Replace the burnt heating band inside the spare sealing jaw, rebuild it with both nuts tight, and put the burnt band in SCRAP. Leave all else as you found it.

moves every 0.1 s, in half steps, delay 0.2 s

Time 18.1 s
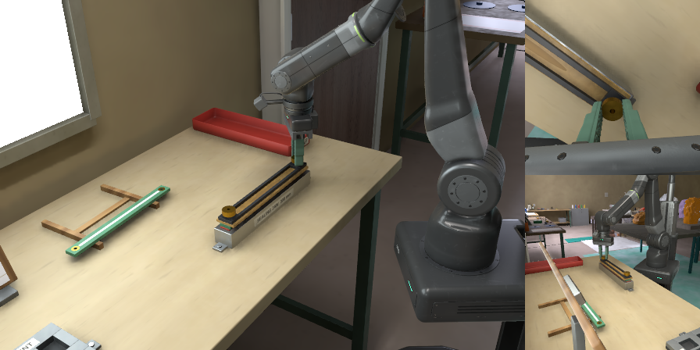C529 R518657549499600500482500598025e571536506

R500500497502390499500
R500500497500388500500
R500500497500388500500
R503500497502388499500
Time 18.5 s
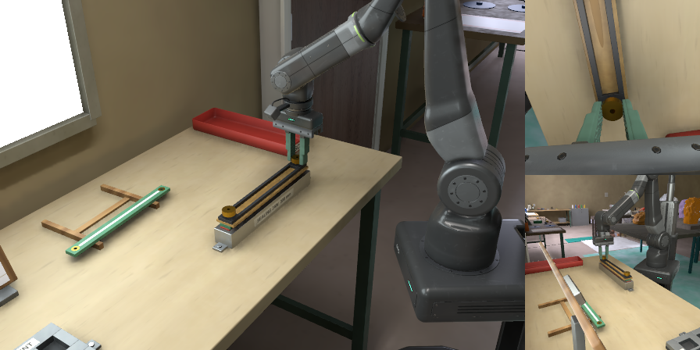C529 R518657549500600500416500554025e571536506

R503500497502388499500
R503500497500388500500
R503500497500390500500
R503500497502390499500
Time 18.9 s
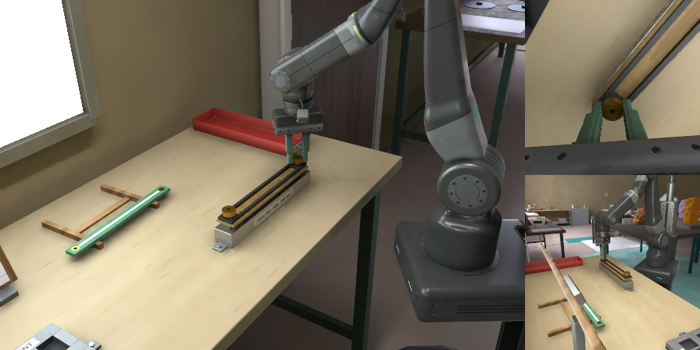C529 R518657549500600500404500474025e571536506

R503500497502388499500
R503500497502388499500
R503500497502388499500
R503500497502388499500
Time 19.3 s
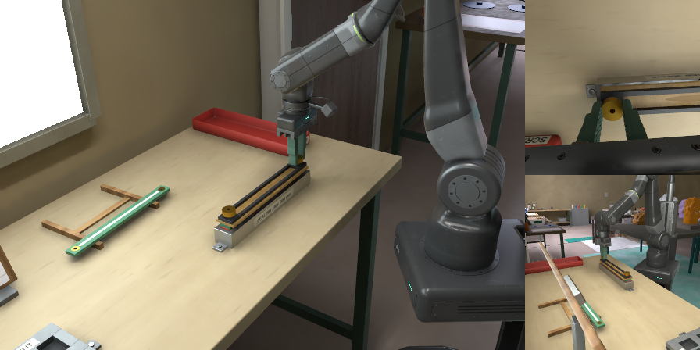C529 R518657549500600500455500411025e571536506

R503500497502388499500
R503500497502388499500
R503500497500388500500
R503500497501388502500
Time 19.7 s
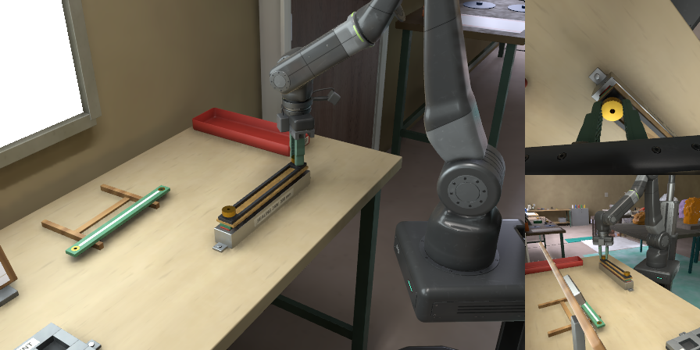C529 R518657549500600500536500407025e571536506

R503500497501388502500
R502500499500390500500
R502500499500390500500
R502500499501388502500
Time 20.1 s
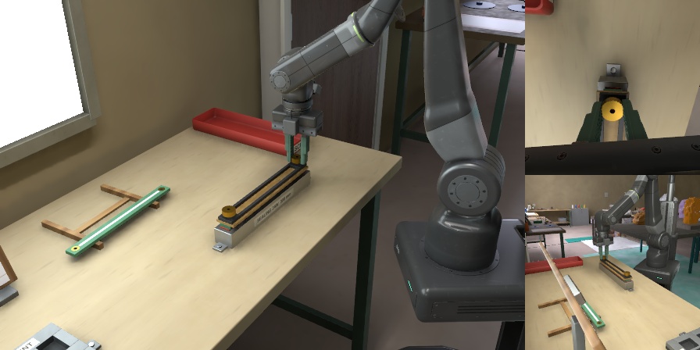C529 R518657548500600500593500464025e571536506

R502500499501388502500
R502500499500388500500
R502500499500394500510
R502500499500428500509
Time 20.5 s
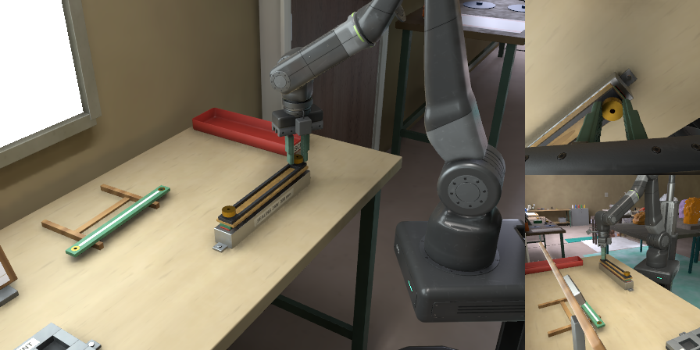C529 R518657548500600500589500545025e571536506

R502500499500464500500
hold
hold
R502498499500500500500
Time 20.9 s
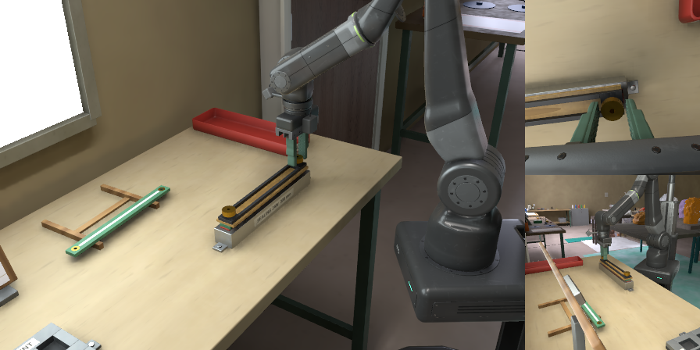C529 R518657548500600500560500580034e571536506

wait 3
R500500500501546502500
R500500500501592502500
R502498499500610500500
R502498499500612500500
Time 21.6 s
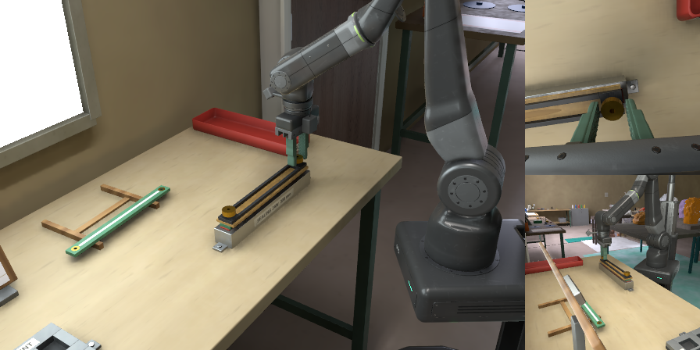C529 R518657549500600500570500571034e571536506

R502498499500612500500
R502500499500612500500
R502500499500612500500
R502500499500610500500
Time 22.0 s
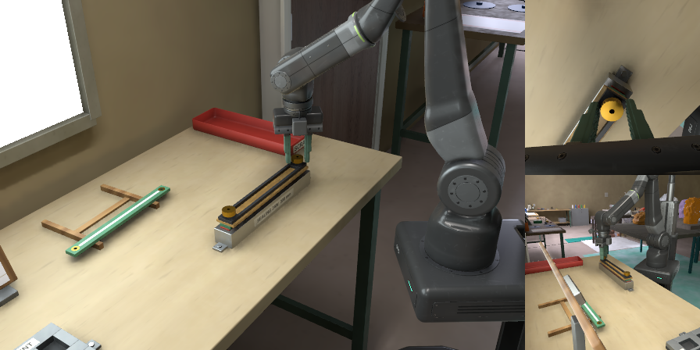C529 R518657548500600500600500496034e571536506

R502498499500610500500
R500498500500612500500
R500500500500612500500
R502500499500612500500
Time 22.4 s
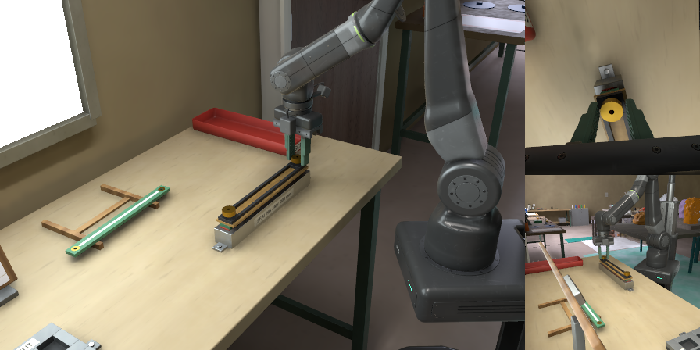C529 R518657548500600500565500424034e571536506

R500498497501612502500
R500498497501612502500
R502500499500610500500
R502500499500610500500
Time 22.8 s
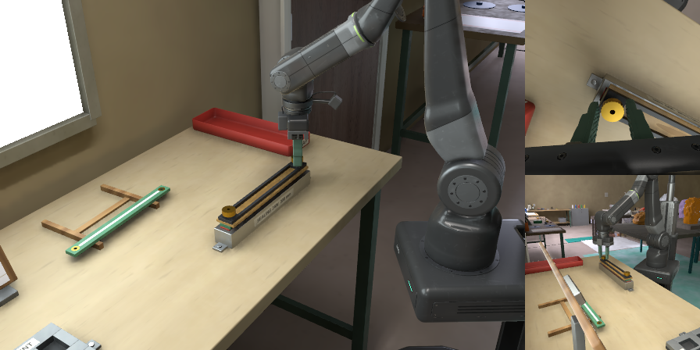C529 R518657549500600500486500401034e571536506

R502500499500612500500
R502498499498612501500
R500498500498612501500
R502498499500612500500
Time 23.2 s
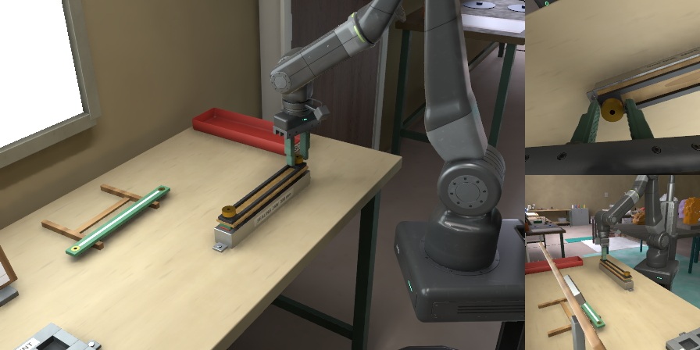C529 R518657548500600500417501444034e571536506

R502500499500612500500
R502500499500610500500
R502500499500610500500
R502498499501612502500
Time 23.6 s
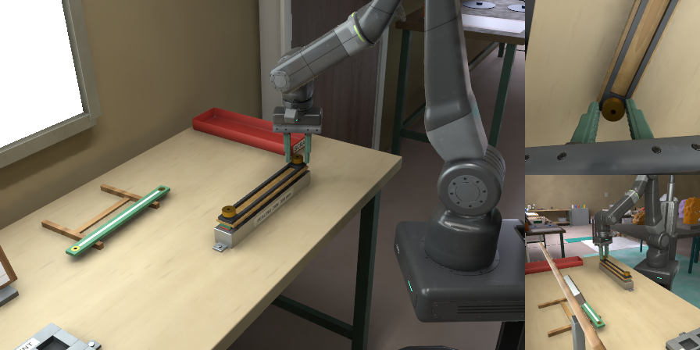C529 R518657548500600500403500524034e571536506

R502498499501612502500
R502500499500604500466
R500500500500572500500
R500498500500536500500
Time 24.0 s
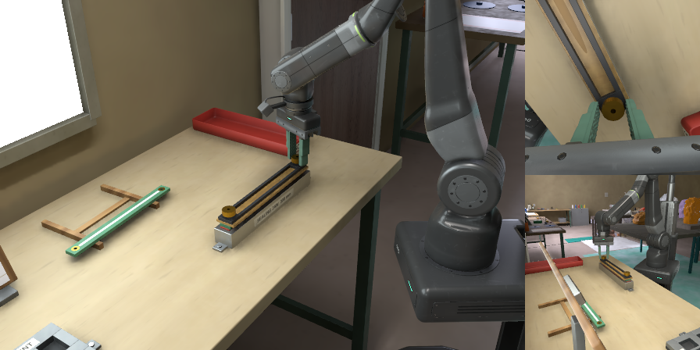C529 R518657548500600500452500588034e572536506

R502498499500514500500
hold
hold
hold
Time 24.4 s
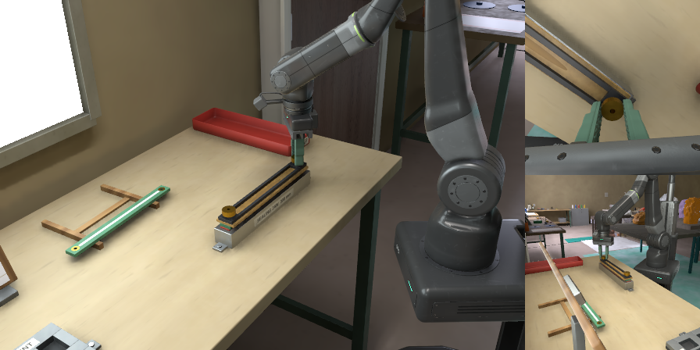C529 R518657549500600500486500599026e571536506

hold
R502500499500452500500
R502500499500406500500
R502500499500390500500
R500500497500390500500
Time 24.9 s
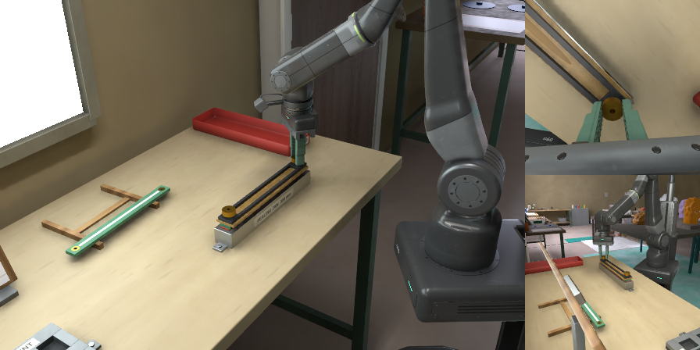C529 R518657549500600500463500593025e571536506

R500500497500388500500
R500500497500388500500
R503500497500388500500
R503500497500388500500
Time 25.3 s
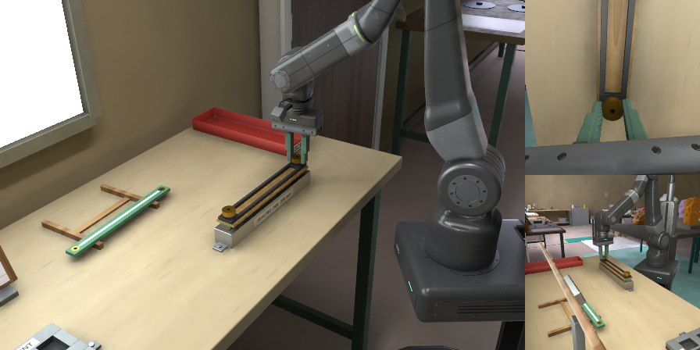C529 R518657549500600500406500535025e571536506

R503500497500388500500
R503500497500390500500
R503500497500390500500
R503500497500388500500
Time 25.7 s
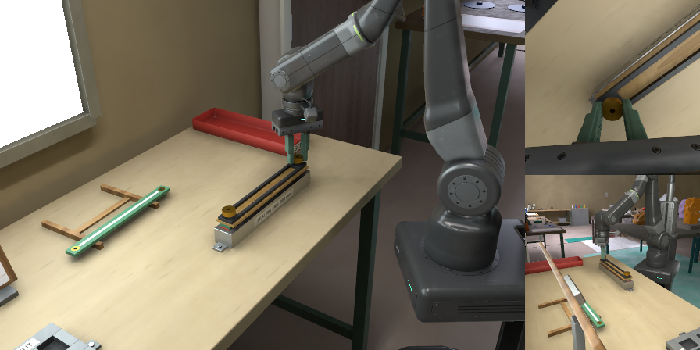C529 R518657549500600500411500454025e571536506

R503500497500388500500
R503500497500388500500
R503500497500388500500
R503500497500388500500
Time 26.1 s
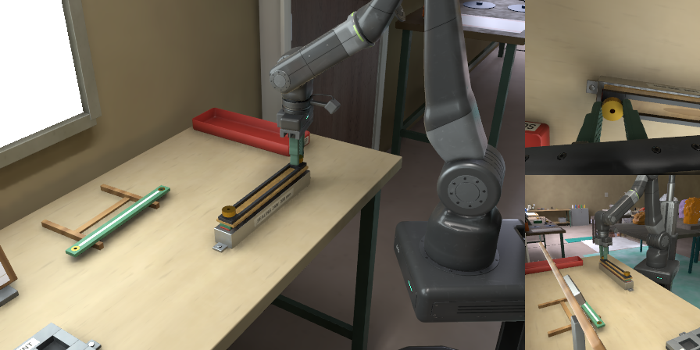C529 R518657549500600500474500403025e571536506

R503500497500388500500
R503500497500388500500
R503500497500388500500
R503500497500388500500
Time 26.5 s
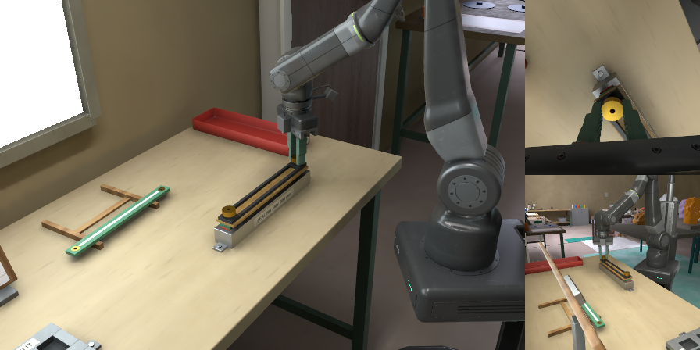C529 R518657549500600500555500416025e571536506

R502500499500390500500
R502500499500390500500
R502500499500388500500
R502500499500388500500
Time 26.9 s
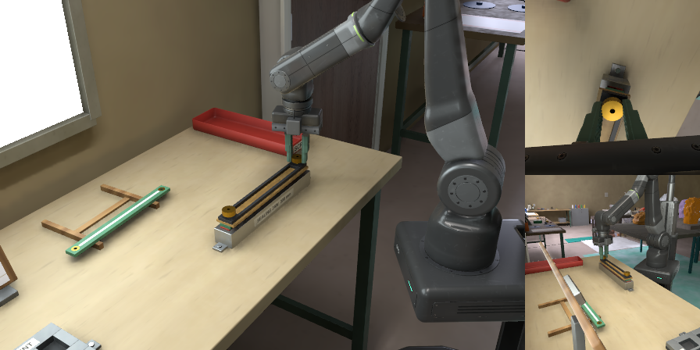C529 R518657548500600500599500484025e571536506

R502500499500388500500
R502500499500394500510
R502500499500428500509
R502500499500464500500
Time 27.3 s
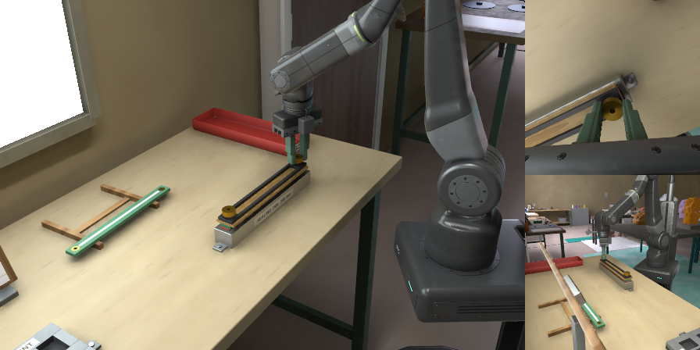C529 R518657548500600500578500562025e571536506

hold
hold
R502498499500500500500
hold
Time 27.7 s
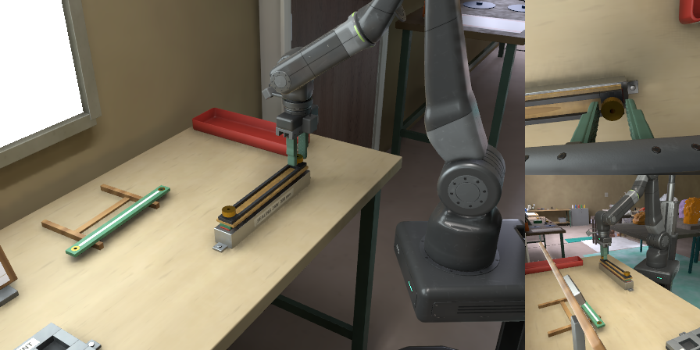C529 R518657548500600500560500580034e571536506

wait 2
R500500500500546500500
R500500500500592500500
R502500499501610502500
R502498499501612502500
R502498499500612500500
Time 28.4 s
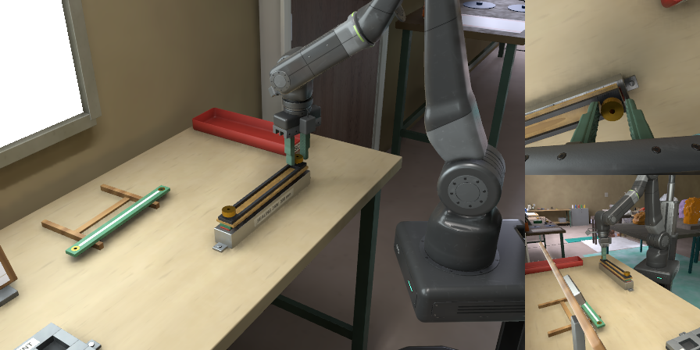C529 R518657549500600500583500556034e571536506

R502500499500612500500
R502500499500612500500
R502498499500610500500
R500498500500610500500
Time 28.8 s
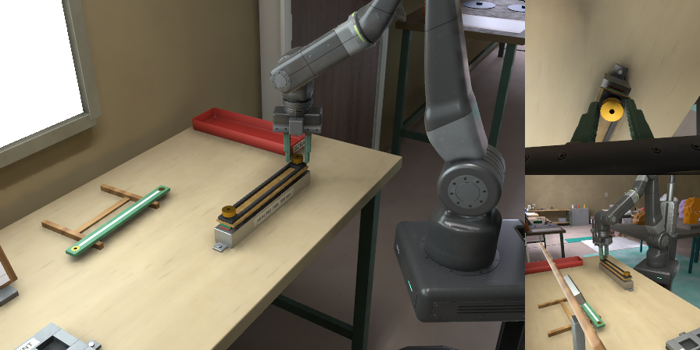C529 R518657549500600500597500476034e572536506

R500500500500612500500
R502500499500612500500
R502498499500612500500
R500498497501612502500
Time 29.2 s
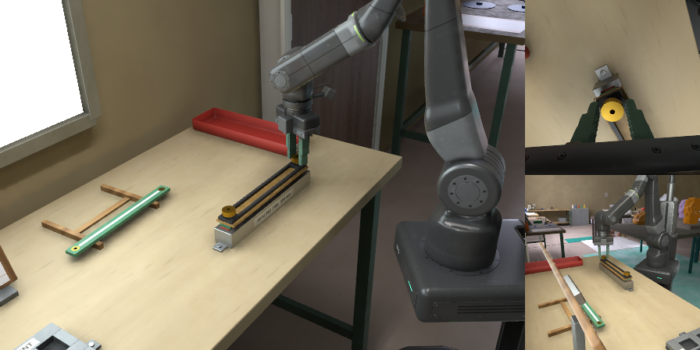C529 R518657549500600500547500412034e571536506

R500500497501612502500
R502500499500610500500
R502500499498610501500
R502498499498612501500
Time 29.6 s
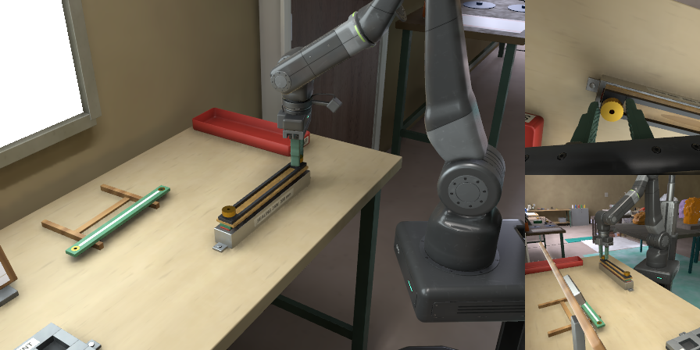C529 R518657548500600501466501406034e572536506

R502498499500612500500
R500498500500612500500
R502500499500612500500
R502500499500612500500
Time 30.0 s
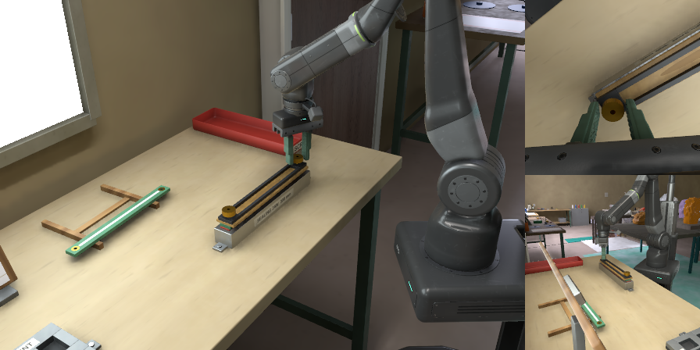C529 R518657548500600500407500462034e572536506

R502500499500610500500
R502498499500610500500
R502498499500612500500
R500498500501612502500
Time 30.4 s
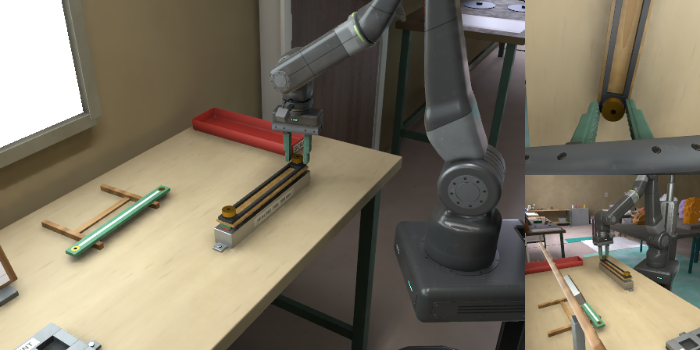C529 R518657548500600500410500543034e571536506

R500500500501604502466
R502500499500572500500
R502500499500536500500
R502498499500514500500
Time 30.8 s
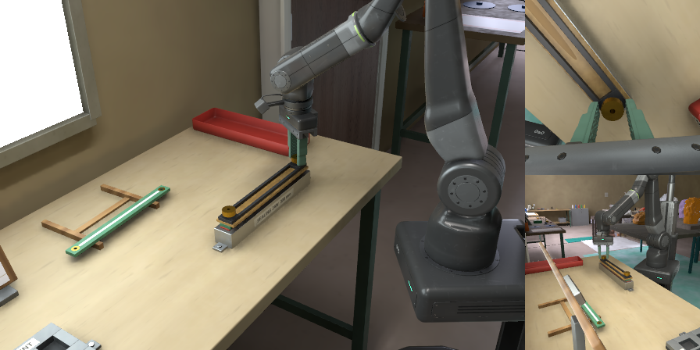C529 R518657549500600500470500595034e572536506

hold
hold
hold
hold
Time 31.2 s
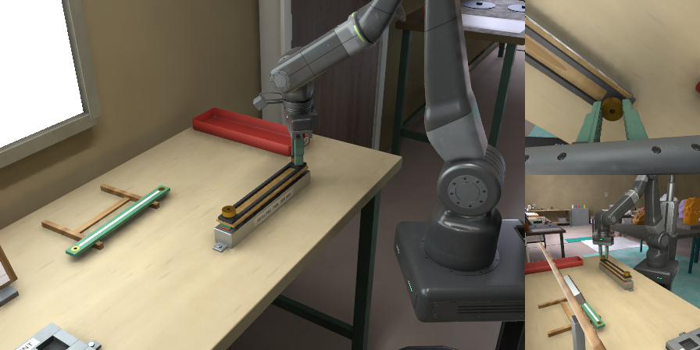C529 R518657549500600500486500599025e572536506

R502498499500452500500
R502498499500406500500
R502498499500390500500
R502498499500390500500
R500498497500388500500
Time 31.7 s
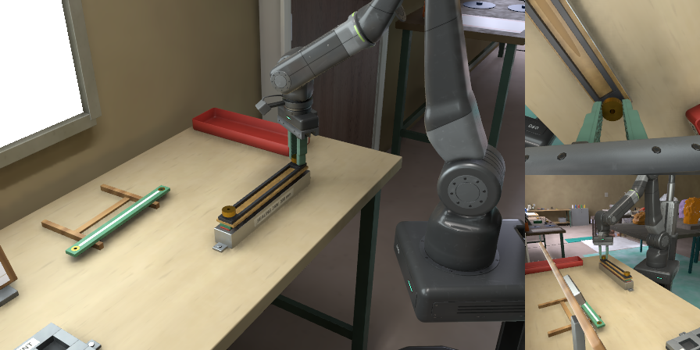C529 R518657549500600500445500583025e572536506

R500498497500388500500
R503498497500388500500
R503498497500388500500
R503498497500388500500
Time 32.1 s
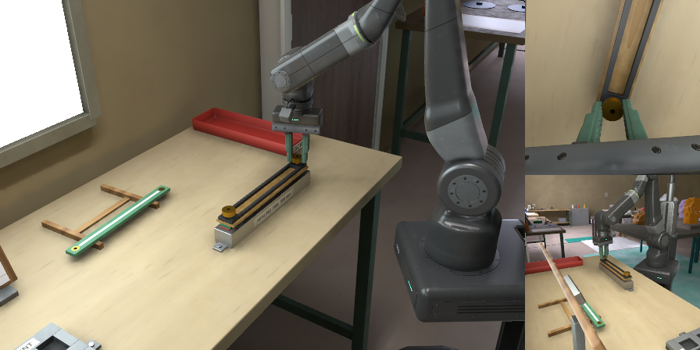C529 R518657549500600500401500515025e572536506

R503498497500390500500
R503498497502390499500
R503498497502388499500
R503498497500388500500
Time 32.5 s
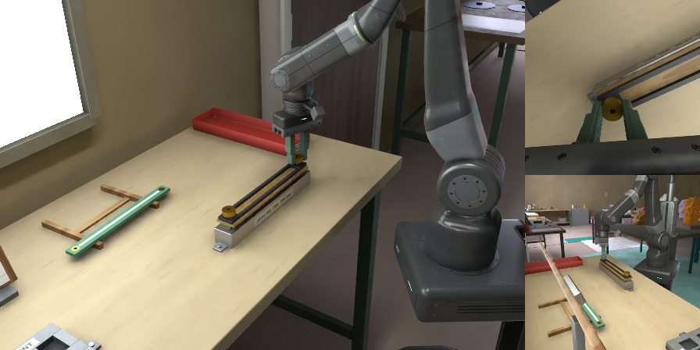C529 R518657549500600500422500437025e572536506

R503498497500388500500
R503498497502388499500
R503498497500388500500
R503498497500388500500
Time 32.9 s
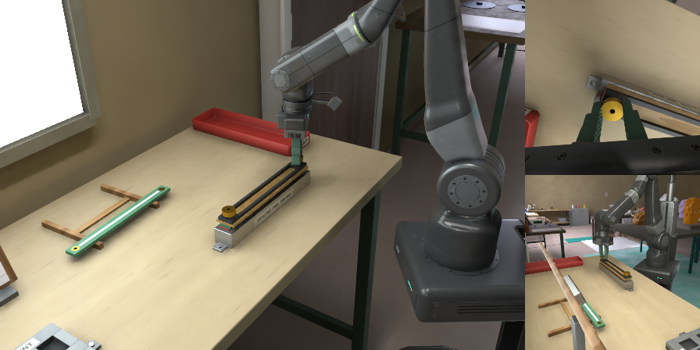C529 R518657549500600500495500400025e572536506

R503498497502388499500
R503498497500388500500
R502498499500388500500
R502498499501390502500
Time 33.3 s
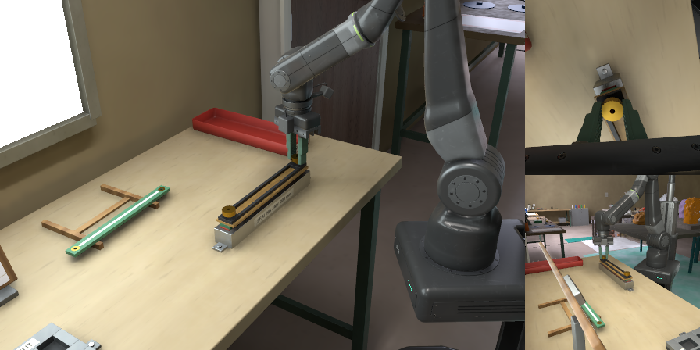C529 R518657548500600500571500429025e571536506

R502498499501390502500
R502498499500388500500
R502498499500388500500
R502498499501388502500
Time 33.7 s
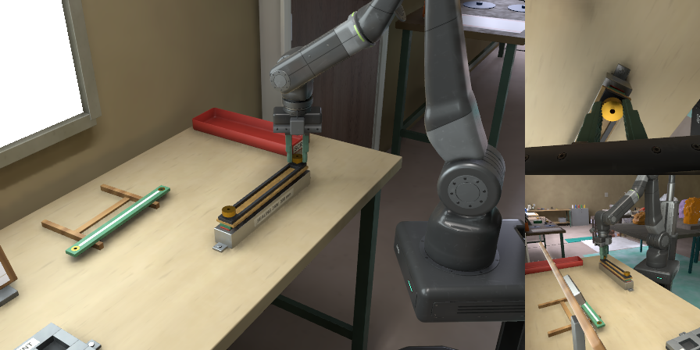C529 R518657548500600500600500505025e572536506

R502498499500394500510
R502498499500428500509
R502498499501464502500
hold
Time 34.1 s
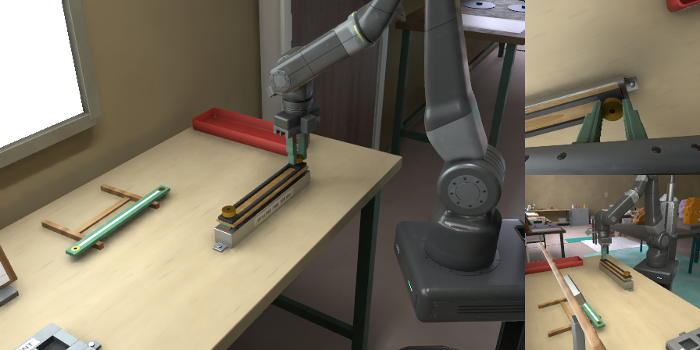C529 R518657549500600500567500574025e571536506

R502498499500498500500
hold
R502500499500500500500
hold
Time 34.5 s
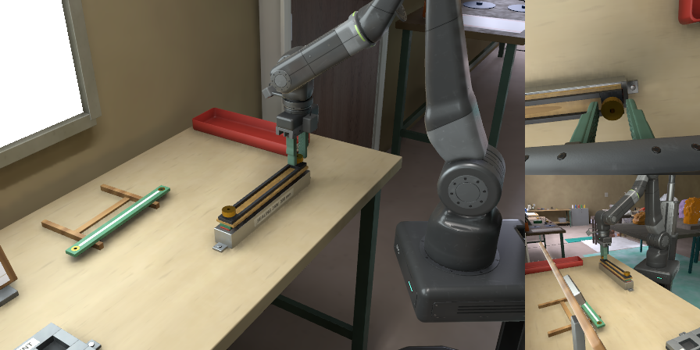C529 R518657548500600500560500580035e572536506

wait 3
R500500500500542500500
R500500500500586500500
R502498499500602500500
R502498499500602500500
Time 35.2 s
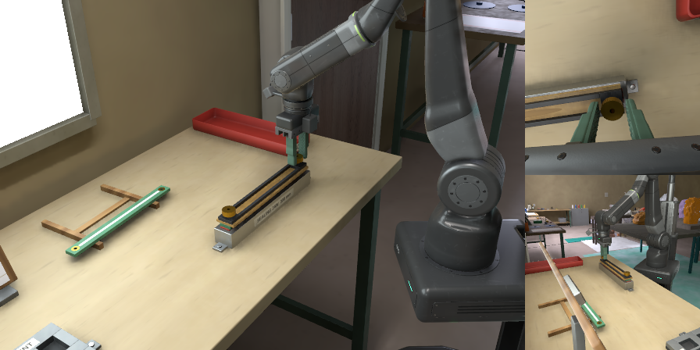C529 R518657548500600500569500572034e572536506

R502498499500602500500
R502500499500604500500
R502500499501604502500
R502500499500602500500
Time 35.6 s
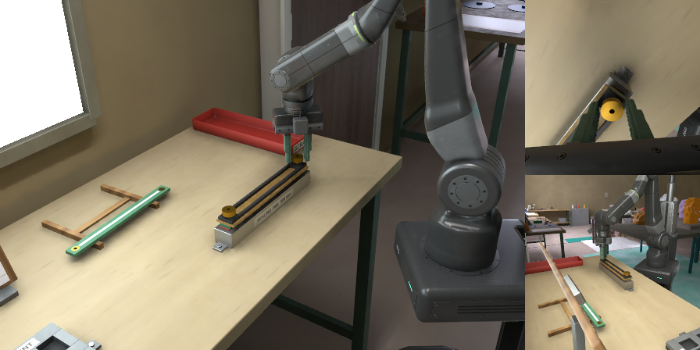C529 R518657549500600500600500504034e572536506

R502498499500602500500
R500498500500604500500
R500498497500604500500
R502500499500602500500
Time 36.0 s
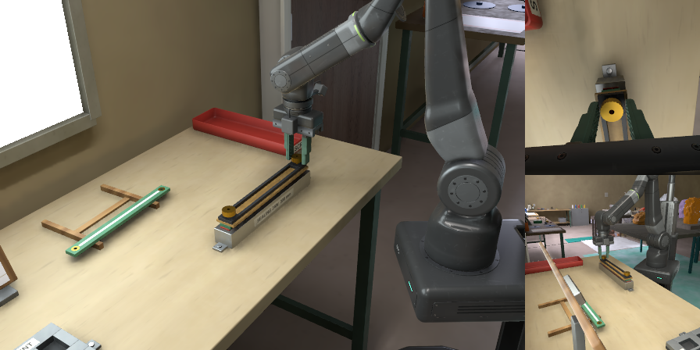C529 R518657549500600500574500433034e572536506

R502500499500602500500
R502500499500604500500
R502498499500604500500
R502498499500602500500
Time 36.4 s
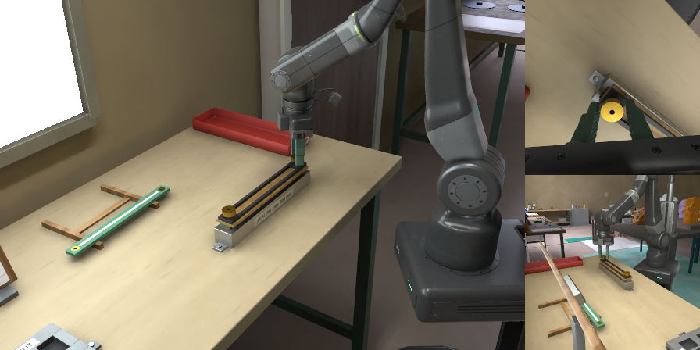C529 R518657549500600500506500400034e572536506

R500498500500602500500
R500500500500602500500
R502500499501604502500
R502500499501598502466
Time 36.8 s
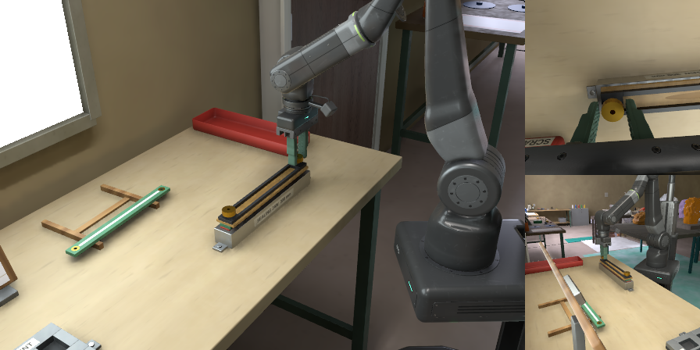C529 R518657549500600500435500424034e572536506

R502498499500566500500
R502498499500534500500
hold
hold
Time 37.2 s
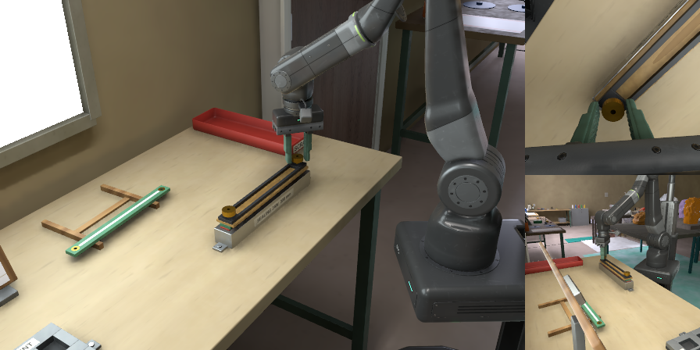C529 R518657549500600500402500480034e572536506

R502500499500500500500
hold
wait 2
R502500499500458500500
R502500499500416500500
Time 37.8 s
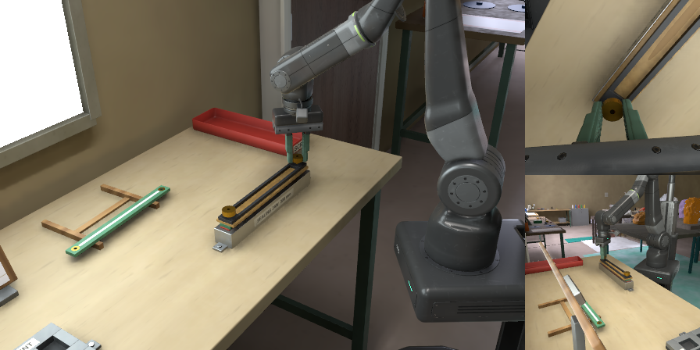C529 R518657549500600500401500486025e572536506

R502500499500400500500
R502500499500400500500
R502500499500400500500
R502500499500400500500
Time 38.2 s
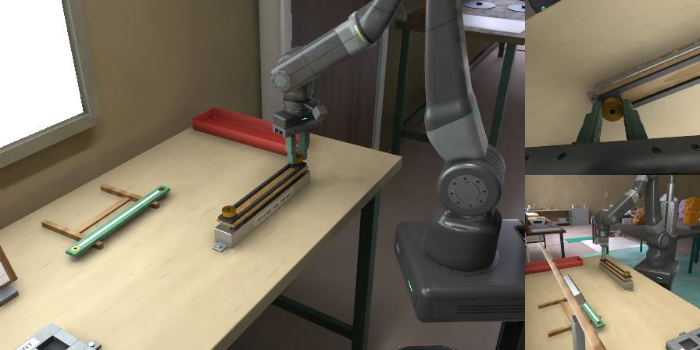C529 R518657549500600500425500433025e572536506

R502500499500400500500
R502500499500398500500
R502500499502398499500
R502500499502400499500
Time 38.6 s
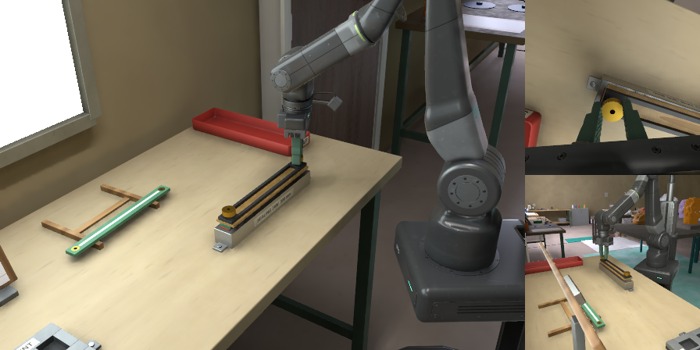C529 R518657549499600500491500400025e572536506

R502500499500400500500
R502500499500400500500
R502500499502400499500
R502500499500398500500
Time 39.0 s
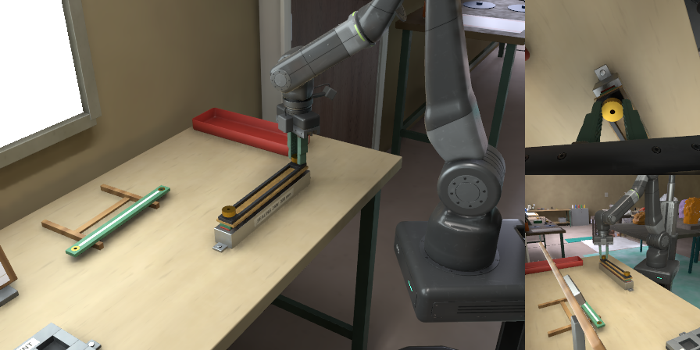C529 R518657549500600500562500421025e572536506

R502500499500398500500
R503500497502400499500
R503500497500400500500
R503500497500400500500
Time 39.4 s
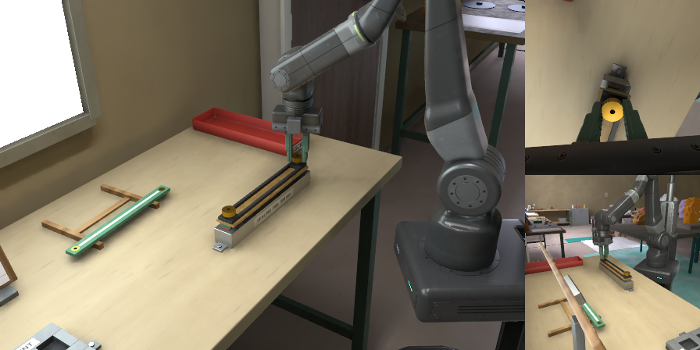C529 R518657549500600500599500485025e572536506

R502500499500400500500
R502498499500402500500
R502498499500424500500
R502496499500450500500
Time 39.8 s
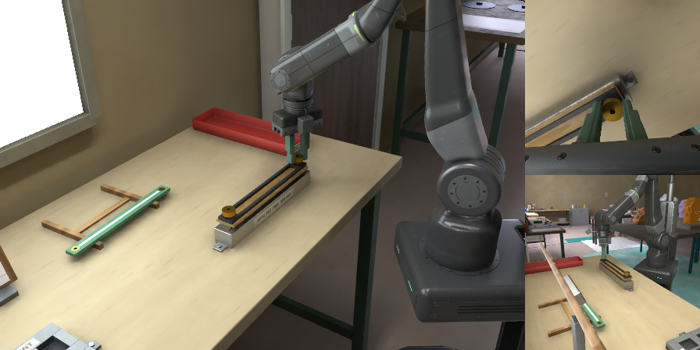C529 R518657549500600500582500557025e572536506

R502494499500476500500
R502494499
hold
hold
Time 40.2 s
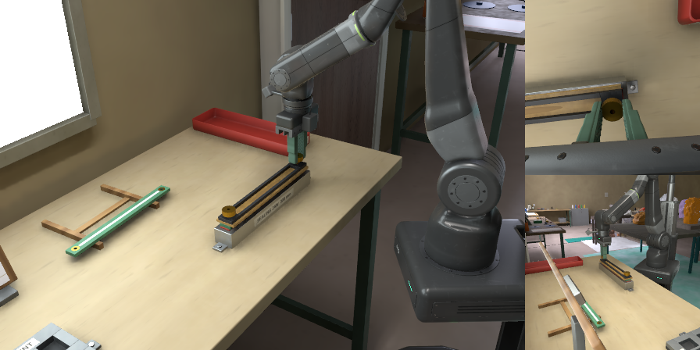C529 R518656549500600500560500580025e572536506

hold
R502492499
R503488500500506500500
R508482506500536500500
R514480517501570502500
R529484541501592502500
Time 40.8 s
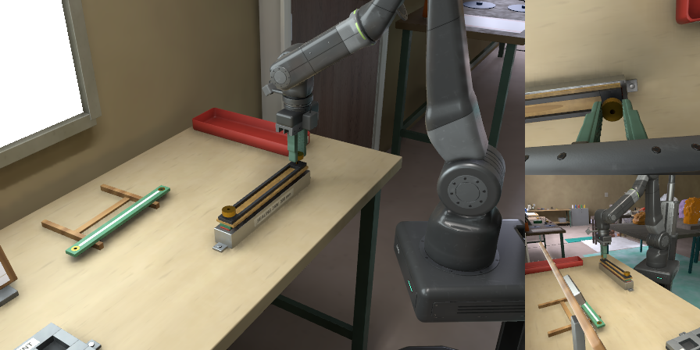C529 R518655549500600500562500579025e573535505

R545494562500604500500
R549506566499608498500
R544516557500608497500
R533528542502608499500
